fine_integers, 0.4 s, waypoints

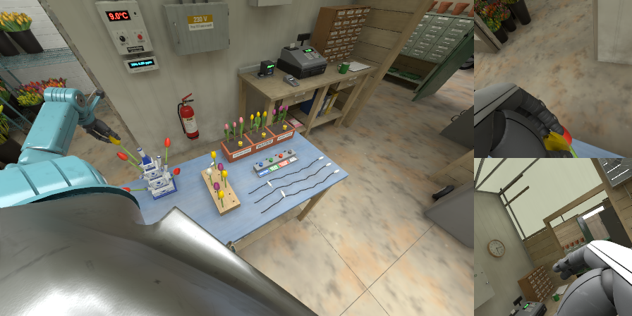R 435 -153 855, 57 79 -22, 81 -51 28, 96, tips 15 -12 123, 21 106 124, 4 106 125. L 208 762 327, 36 -23 -91, 34 -87 36, 20, tips 15 -30 124, 21 -64 125, 4 -67 125. Base. Head 34 49. Camera 83 44 776, 55 37 -75, 56 -83 0
43453,-15292,85457,-17801,-12576,-16516,9600,1502,-1200,12308,2122,10561,12426,404,10631,12533,20793,76151,32746,27342,5856,4379,2002,1526,-3020,12440,2132,-6365,12468,411,-6678,12508,0,0,0,5990,8489

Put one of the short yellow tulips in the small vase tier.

43462,-15300,85445,-17803,-12574,-16515,9600,1500,-1198,12309,2123,10560,12426,403,10630,12534,20973,75201,30395,27429,5864,4343,1683,1532,-3247,12344,2126,-6243,12435,413,-6556,12436,5,-18,0,5987,8489
